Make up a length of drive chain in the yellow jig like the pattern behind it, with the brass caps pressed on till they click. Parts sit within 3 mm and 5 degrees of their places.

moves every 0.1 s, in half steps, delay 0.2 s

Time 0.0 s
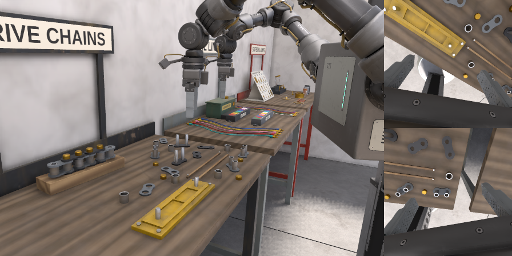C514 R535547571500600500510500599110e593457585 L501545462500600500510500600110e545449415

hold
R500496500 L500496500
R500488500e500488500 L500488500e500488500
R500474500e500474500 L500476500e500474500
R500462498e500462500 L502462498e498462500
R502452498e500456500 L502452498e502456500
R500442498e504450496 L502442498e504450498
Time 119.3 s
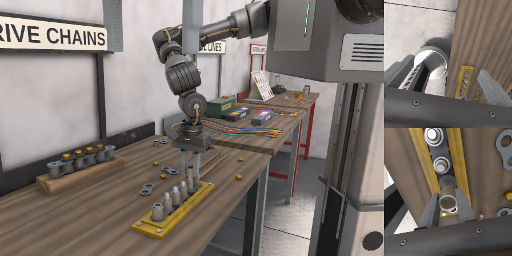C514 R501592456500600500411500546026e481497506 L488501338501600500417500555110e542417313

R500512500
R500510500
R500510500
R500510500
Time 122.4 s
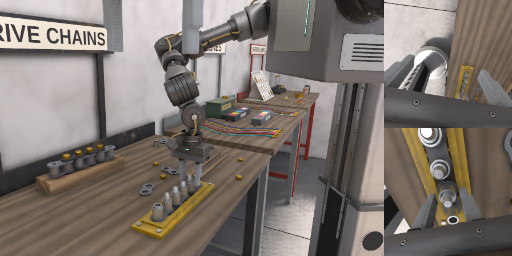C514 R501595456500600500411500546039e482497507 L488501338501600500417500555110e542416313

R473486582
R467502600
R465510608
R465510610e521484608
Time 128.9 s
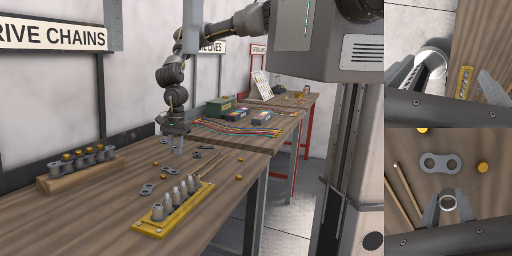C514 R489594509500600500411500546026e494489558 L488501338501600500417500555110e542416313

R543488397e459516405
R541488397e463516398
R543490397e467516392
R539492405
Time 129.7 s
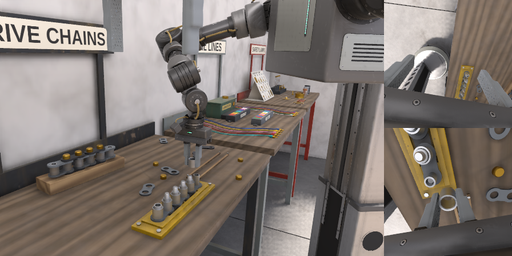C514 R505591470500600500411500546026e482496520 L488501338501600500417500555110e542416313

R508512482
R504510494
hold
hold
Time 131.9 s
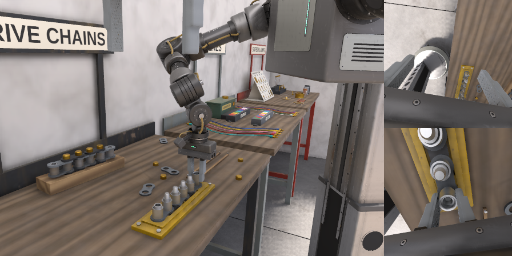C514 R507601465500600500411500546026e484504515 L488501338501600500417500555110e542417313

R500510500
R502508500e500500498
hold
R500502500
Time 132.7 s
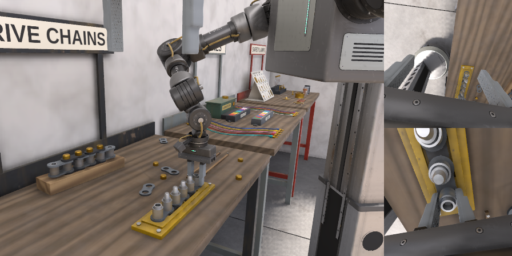C514 R507603465500600500411500546026e485505515 L488501338501600500417500555110e542416313

hold
hold
hold
hold
R502482502
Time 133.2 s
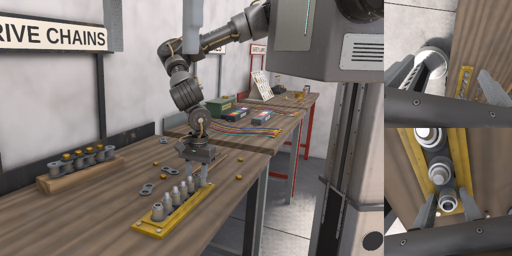C514 R507603465500600500411500546039e485505515 L488501338501600500417500555110e542416313

R500464502
R492446500500496500500
R478440498500492500507
R450448497500486500500
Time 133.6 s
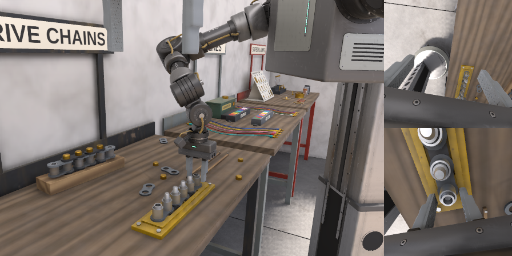C514 R506597465500600500411500545039e483501515 L488501338501600500417500555110e542416313

R422466497500480500500e486452510
R402498497500476500500e492470508
R396526497500474500500e496488498
R398542497500474500500
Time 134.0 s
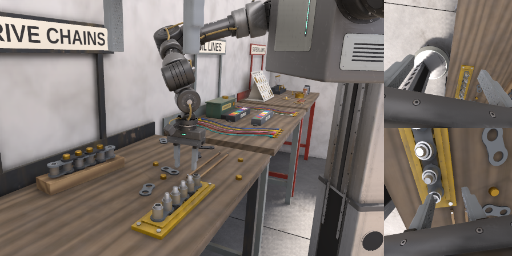C514 R493590465500600500406500533046e480492517 L488501338501600500417500555110e542417313

R408544497500476500500
R424538497500480502500
R438532497500484502500
R456522497500488502500
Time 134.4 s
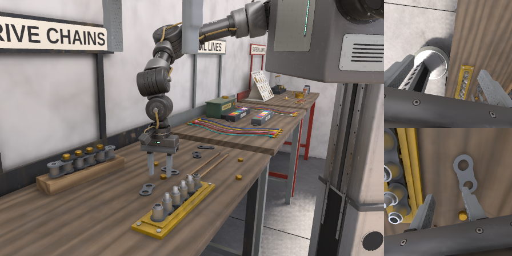C514 R474599464501600500402501517046e481494513 L488501338501600500417500555110e542417313

R474516500
R488508500
R496502500498498500500
hold
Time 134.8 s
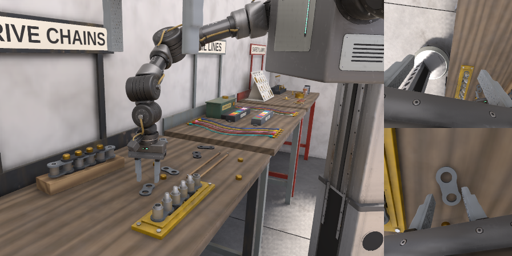C514 R467602464500600500401500512046e481496510 L488501338501600500417500555110e542417313

R500498500500500500500
hold
R500500500
R500506500
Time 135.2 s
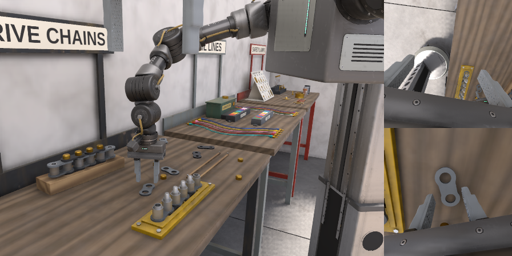C514 R467602464500600500401500511046e481496510 L488501338501600500417500555110e542417313

R500518502
R500526502
R500530502
R502526500
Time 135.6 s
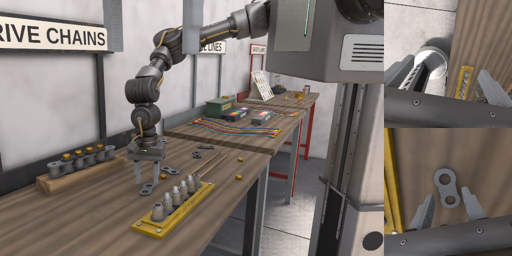C514 R467605464500600500401500512046e482498510 L488501338501600500417500555110e542417313

R502520498
R500512498
hold
hold
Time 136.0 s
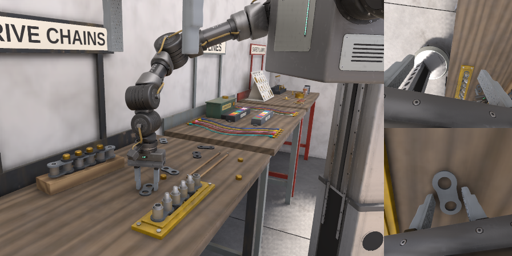C514 R467609464500600500401500512046e483501508 L488501338501600500417500555110e542417313

hold
R500500502500502500460
R500500502500502500460
R500500500500500500460
R500500500500500500467
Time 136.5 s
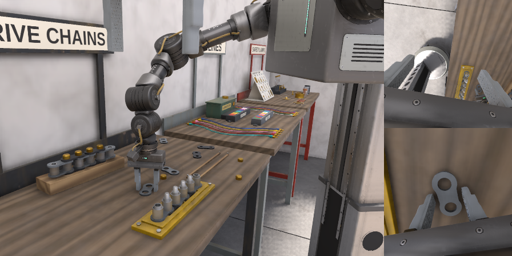C514 R467609464500600500401500512035e483501509 L488501338501600500417500555110e542417313

hold
hold
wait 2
R502486500
R502470498e490474500
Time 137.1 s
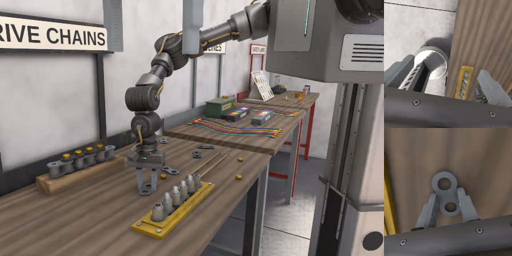C514 R467609464500600500401500512032e483501509 L488501338501600500417500555110e542417313

R504456486500504502500
R510450472500508500500
R521450448500512500500
R527452426500516500500
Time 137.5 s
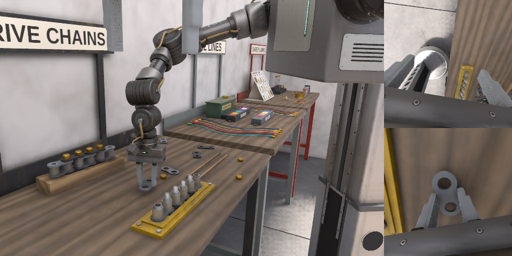C514 R468602461500600500401500515032e481496508 L488501338501600500417500555110e542417313

R535458412500520500500
R537458408500522500500
R537460408500520500500
R535462410500520500500e509484422
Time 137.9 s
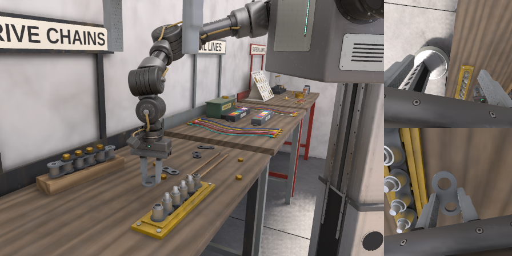C514 R474593445500600500404500528032e481494498 L488501338501600500417500555110e542417313

R533474418500518498500
R529488426500516500500
R525500438498514500500
R519506450500510500500
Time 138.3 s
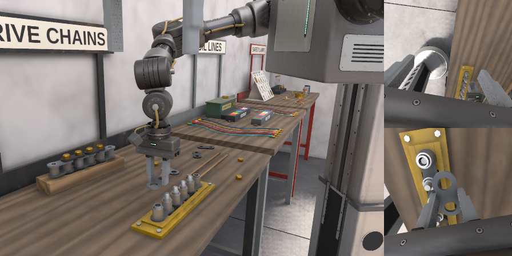C514 R481588429500600500408500540032e484492483 L488501338501600500417500555110e543417313

R512510470500506500500
R508512482500504500500
R502508494
hold
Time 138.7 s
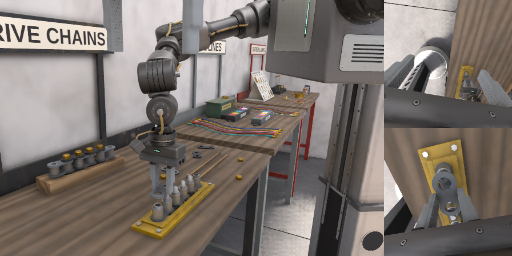C514 R484590421500600500411500545032e487495476 L488501338501600500417500555110e543417313

hold
hold
R500502500
R500506500
R502510500
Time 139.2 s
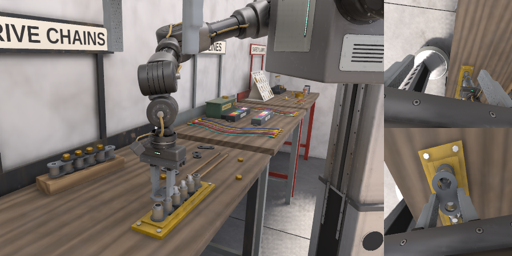C514 R484590421500600500411500545032e487495475 L488501338501600500417500555110e543417313

R502510500
R500510502
R500510502
R500512500
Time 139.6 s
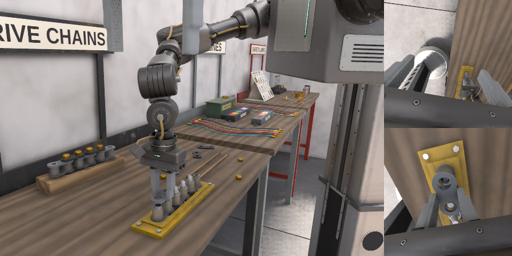C514 R484592421500600500411500545032e488496475 L488501338501600500417500555110e543417313

R502512500
R500510500
R500510500
R500510500
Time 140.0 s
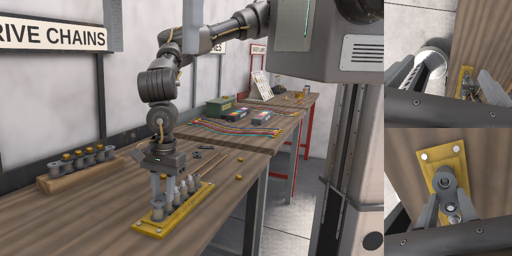C514 R484595421500600500411500545032e488498475 L488501338501600500417500555110e543417313

R502510500
R500508500
hold
hold
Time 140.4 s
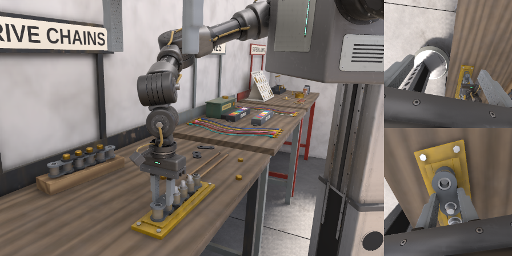C514 R484597421500600500411500545032e489499474 L488501338501600500417500555110e543417313

hold
R500500500498500500512
hold
hold
hold
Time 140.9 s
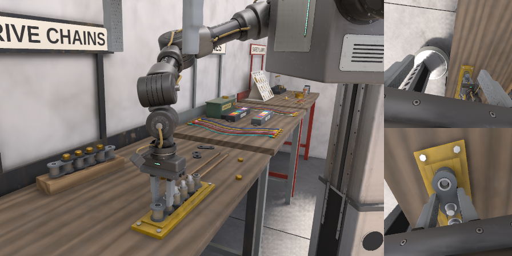C514 R484597421500600499411500545038e489500475 L488501338501600500417500555110e543417313

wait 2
R502486502
R502470508500496500500
R500460520500488500500
R497460538502478500500
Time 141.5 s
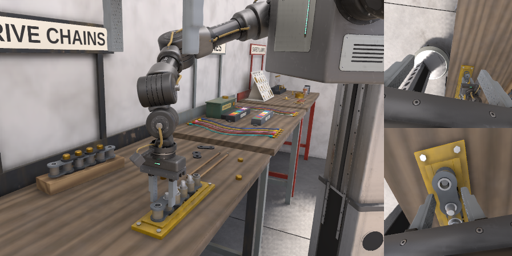C514 R484596421500600499411500545044e488498476 L488501338501600500417500555110e543417313

R497472560500468500500e471464556
R499486582500464500500e471472574
R499498594500462500500
R499502596500460500500
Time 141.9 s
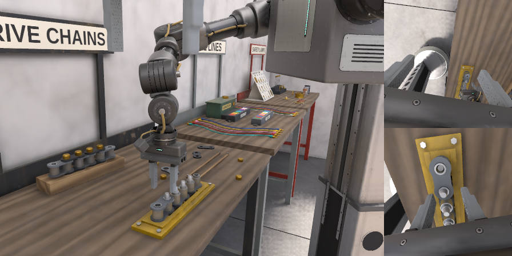C514 R484589430500600499404500529044e483492486 L488501338501600500417500555110e543417313

R499510594500460498500
R499516592502460498500
R499518592502460500500
R499520592500460500500e497490576
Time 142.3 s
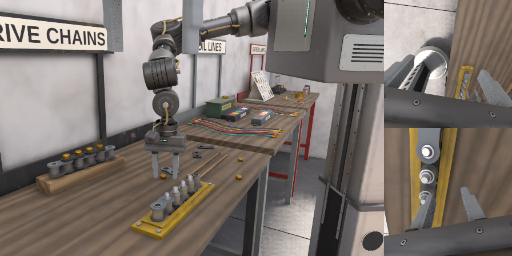C514 R484590449500600499400500502044e480490503 L488501338501600500417500555110e543417313

R499520592500460500500e501490578
R499520592500460500500e505494576
R501520592500460500500e509498578
R499520592500462500500e511496576
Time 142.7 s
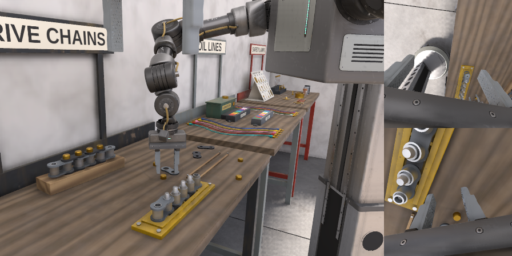C514 R483594467500600500403500474044e480489519 L488501338501600500417500555110e542416313

R499520590500462500500e513494572
R499520590500462500500e521504578
R499518584500462500500e527514578
R499516574500466500500
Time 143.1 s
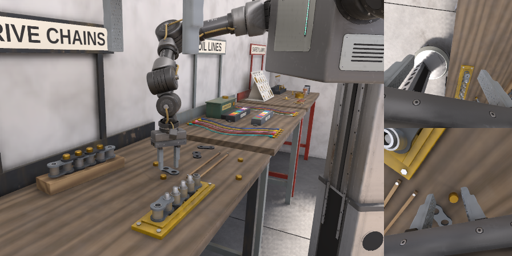C514 R483598485500600500414500449044e483489534 L488501338501600500417500555110e542417313

R499514562500472500500e523510554
R499510550500480500500e523512548
R500508534500486500500e520512536
R500504524
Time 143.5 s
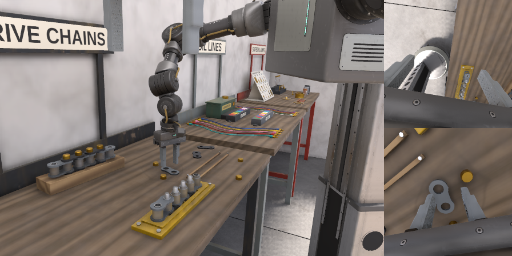C514 R483601500500600500427500431044e488491547 L488501338501600500417500555110e542417313

R500502512
hold
hold
hold
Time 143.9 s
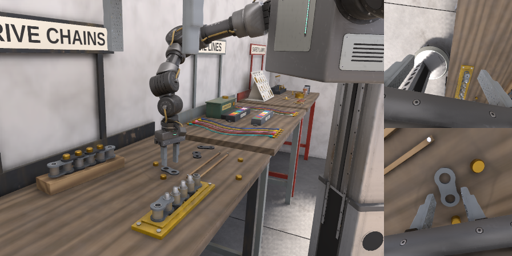C514 R483602504500600500430500428044e490492550 L488501338501600500417500555110e542417313

R500510500500498502500
R500522500
R500530500
R500530500502500500500
R500524500
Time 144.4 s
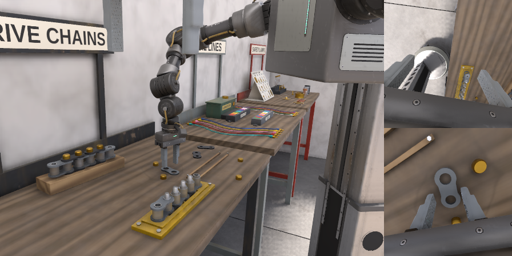C514 R483605504500600500431500428044e490494549 L488501338501600500417500555110e542417313

R500516500
hold
R500502500
hold
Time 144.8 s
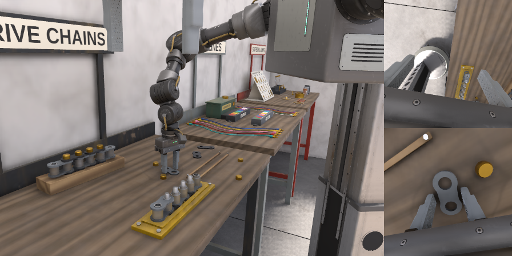C514 R483609504500600501431500428044e490497547 L488501338501600500417500555110e542417313

R500500500500500500460
R500500500500500500460
R500500500500500500460
R500500500500500500466
hold
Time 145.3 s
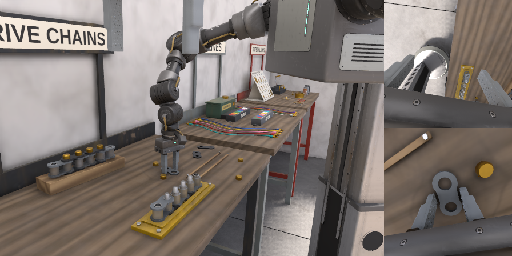C514 R483609504500600501431500428032e490497547 L488501338501600500417500555110e542417313

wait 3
R500484498
R500468498
R500460492500506500500
R502462484500512500500
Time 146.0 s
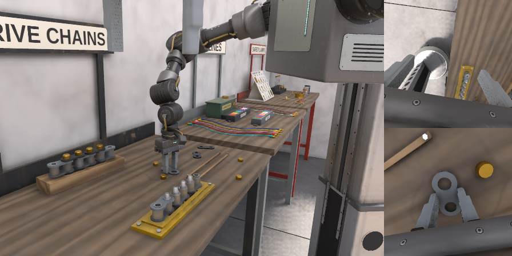C514 R483608504500600501431500428032e490495548 L488501338501600500417500555110e542417313

R502470464500522500500
R501474446500532500500e481492462
R501480432500538500500
R501480426500540500500
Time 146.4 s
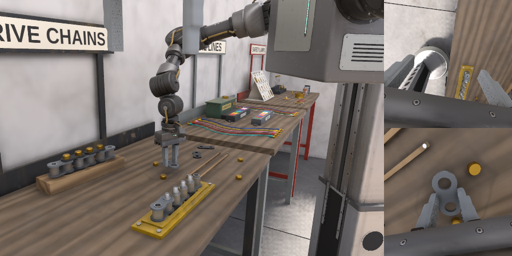C514 R483601499500600500423500436032e488492545 L488501338501600500417500555110e542417313

R501480422500542500500
R503480424500542500500
R503480424500542500500
R503480424500542500500
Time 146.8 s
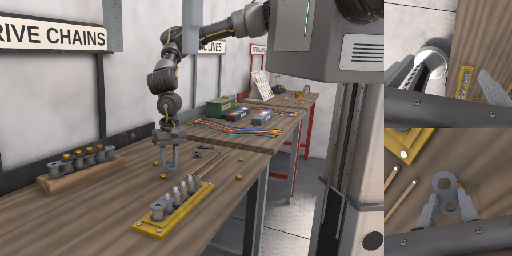C514 R483597484500600501409500460032e484494533 L488501338501600500417500555110e542417313

R501480424500542500500e487498434
R503480424500544500500
R507478426500542500500
R513480426498542500500
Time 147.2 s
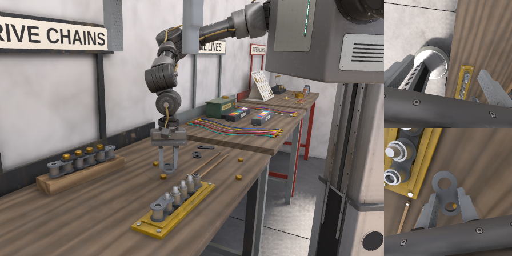C514 R483593469500600501401500488032e481494520 L488501338501600500417500555110e542416313

R521480428498542500500
R529482430500542500500e497492432
R533486436500540500500e497482428
R531492442500536500500
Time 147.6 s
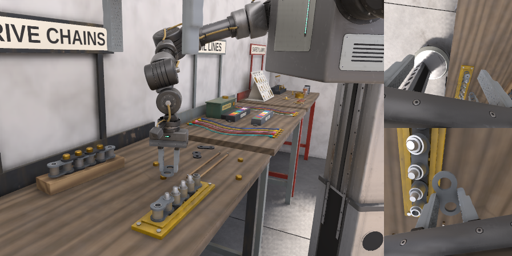C514 R486589454500600500402500518032e481495507 L488501338501600500417500555110e542417313

R529502452500530500500
R524508464500524500500e507506460
R516510478500516500500e504500468
R508510488498510500500e502496478
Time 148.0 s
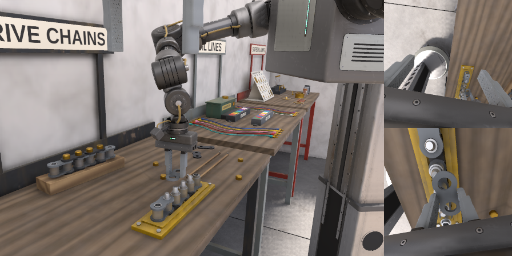C514 R492588443500600500408500540032e482495496 L488501338501600500417500555110e542417313

R504508494e500496492
hold
R500500500500500500500
hold
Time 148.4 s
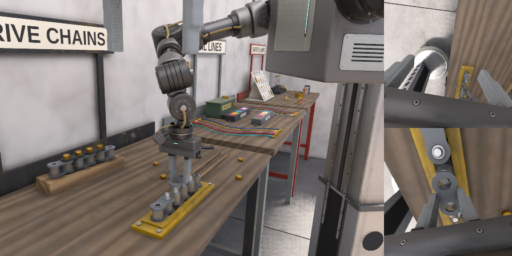C514 R494590440500600500411500546032e482494493 L488501338501600500417500555110e542417313

hold
R502502502
R500506502502500500500
R500510502
R500510500
R502510500
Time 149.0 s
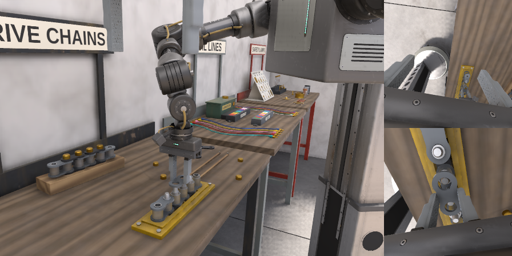C514 R494591441500600501411500546032e482494493 L488501338501600500417500555110e542417313

R500510500
R500510500
R500510500
R500510500
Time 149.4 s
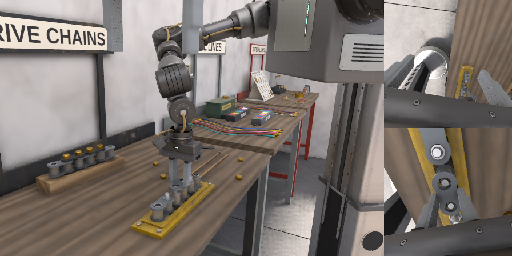C514 R494593441500600501411500546032e483496492 L488501338501600500417500555110e542417313

R500512500
R500512500
R502510500
R502506500
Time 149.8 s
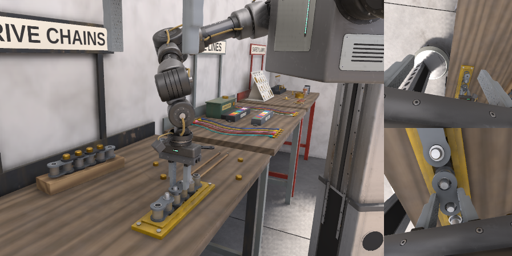C514 R494596441500600501411500546032e483498492 L488501338501600500417500555110e542417313

hold
R500500500
hold
hold
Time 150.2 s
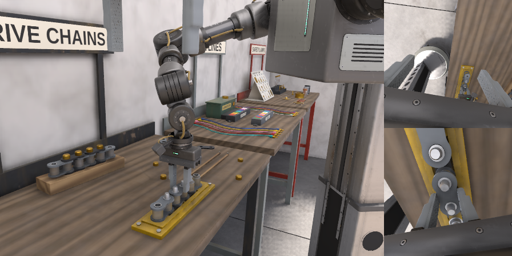C514 R494597441500600501411500546032e483498492 L488501338501600500417500555110e542417313

R500500502500500500512
hold
hold
R500500500
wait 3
R500482502
R500466508500498500500
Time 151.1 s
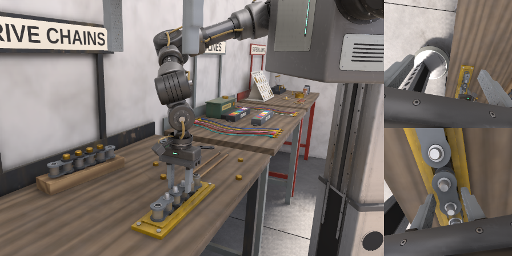C514 R494597441500600501411500546044e483498492 L488501338501600500417500555110e542417313

R496458530500494500500
R491464556500490498500
R485476584500488500500
R481490606500486500500e489476602
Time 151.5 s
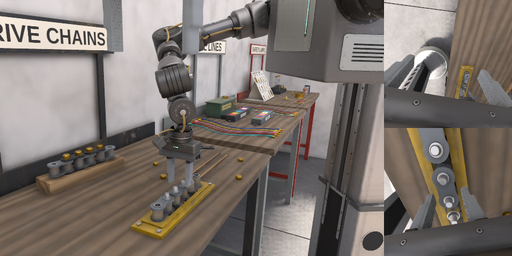C514 R494591444500600501410499544044e481493498 L488501338501600500417500555110e542417313

R480504618500486500500e497482612
R480508622500486500500e504486616
R480512620500486500500e512488616
R480512620500484500500
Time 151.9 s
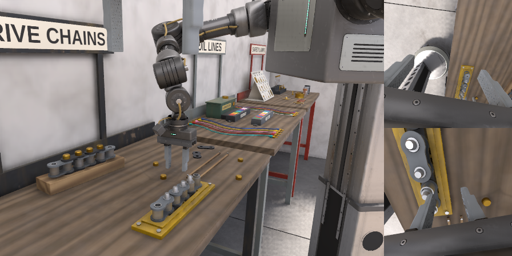C514 R490589465500600500406500535044e480490520 L488501338501600500417500555110e542417313

R480510618500484500500
R480512620500486500500
R478512620500486500500
R480512622500486500500e541482595
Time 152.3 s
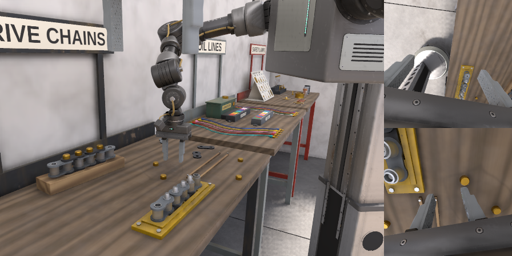C514 R486592489500600500403500525044e485488542 L488501338501600500417500555110e542417313

R480510618500486500500
R478510620500484500500
R478510618500484500500
R480512620500484500500
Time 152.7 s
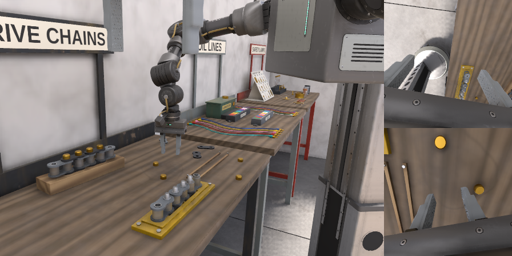C514 R482594513500600500401500515044e494485561 L488501338501600500417500555110e542417313

R480512618500486500500e555500565
R480512620500486500500
R480510620500486500500
R478510620500484502500
